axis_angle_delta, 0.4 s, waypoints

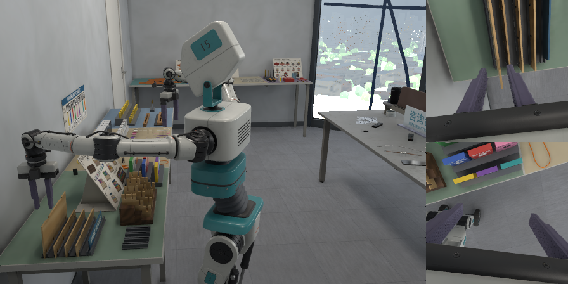R 451 -370 323, 0 0 -100, 0 -100 0, 128. L 577 455 194, -1 -1 -100, -91 -42 1, 38. Base. Camera -471 1466 864, 33 -89 -31, -94 -34 0

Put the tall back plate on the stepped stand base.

right position: 0.0 0.0 0.0
left position: 0.3 0.1 -8.1; rotation: 0.72 -0.60 -0.35 0.9
base: 0.0 0.0 0.0
